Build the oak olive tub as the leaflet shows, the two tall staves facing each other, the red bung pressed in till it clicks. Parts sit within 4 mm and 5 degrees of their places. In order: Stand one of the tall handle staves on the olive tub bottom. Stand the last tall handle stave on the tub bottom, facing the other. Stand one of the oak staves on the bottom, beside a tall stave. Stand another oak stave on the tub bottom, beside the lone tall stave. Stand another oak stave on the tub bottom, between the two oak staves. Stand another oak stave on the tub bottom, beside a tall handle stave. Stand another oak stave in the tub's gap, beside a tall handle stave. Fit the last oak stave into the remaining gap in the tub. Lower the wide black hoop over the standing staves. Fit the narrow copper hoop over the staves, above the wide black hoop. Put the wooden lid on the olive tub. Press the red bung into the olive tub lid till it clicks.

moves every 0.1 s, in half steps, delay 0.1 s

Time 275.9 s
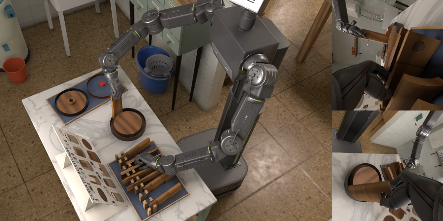C555 R450859525472594481580512441000t511524606i518535603m504536600r492535549l482533546e495793592 L483892447443580485551521417017t513476604i520446605m505446605r491466555l482467550e583824444

L500494500
L500490500
L500482500
L503474501
L501470502
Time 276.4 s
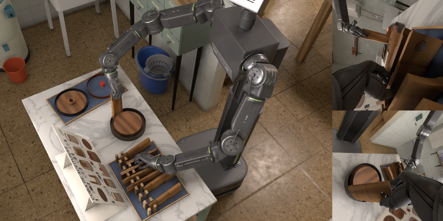C555 R450859525472594481580512441000t511524606i518535603m504536600r492535549l482533546e495793592 L483890447443580484551521417017t513476604i520446605m505446605r491466555l482467550e583824443

L503470501
L501476502
L504482502
hold
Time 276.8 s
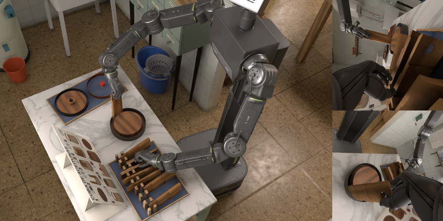C555 R450859525472594481580512441000t511524606i518535603m504536600r492535549l482533546e495793592 L483885447443580484551521417017t513476604i520446605m505446605r491466555l482467550e585822440

L501494502
hold
hold
L506504501496500498500
L507508500492500496500
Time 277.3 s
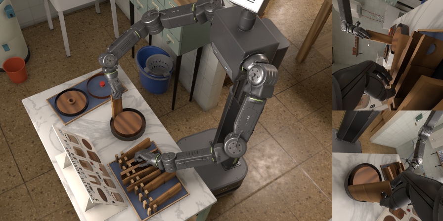C555 R450859525472594481580512441000t511524606i518535603m504536600r492535549l482533546e495793592 L483884447443580484551521417017t513476604i520446605m505446605r491466555l482467550e586822439

L506516501
L502520503496500498500
L501522504
L499522506
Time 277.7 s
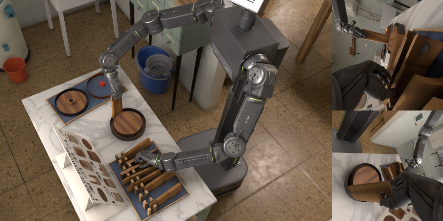C555 R450859525472594481580512441000t511524606i518535603m504536600r492535549l482533546e495793592 L484888447444581482552517416017t513476604i520446605m505446605r491466555l482467550e585822440

L499522506
L501520504
hold
L502504503
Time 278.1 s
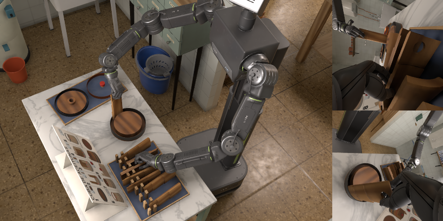C555 R450859525472594481580512441000t511524606i518535603m504536600r492535549l482533546e495793592 L483892447444581482552517416017t513476604i520446605m505446605r491466555l482467550e583824443

hold
hold
hold
R503498501t501513497i498492496m500494496 L500496500t500495500i500505500m500505500
Rt500501500i500499500m500499500
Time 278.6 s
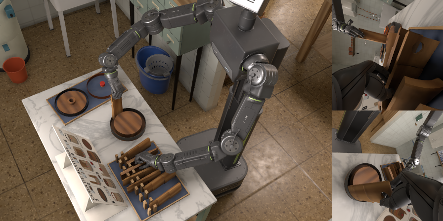C555 R450859525472594481580512441000t511524606i518535603m504536600r492535549l482533546e495793592 L483892448444581482552517416017t513476604i520446605m505446605r491466555l482467550e583824444

Rt500499500i500501500m500501500 Li500505500m500506500
Rt500499500i500502500m500502500 Lt500501500i500505500m500506500
Rt500499500i500503500m500503500 Li500505500m500506500
Rt500498499m500503500 Li500506500m500501499
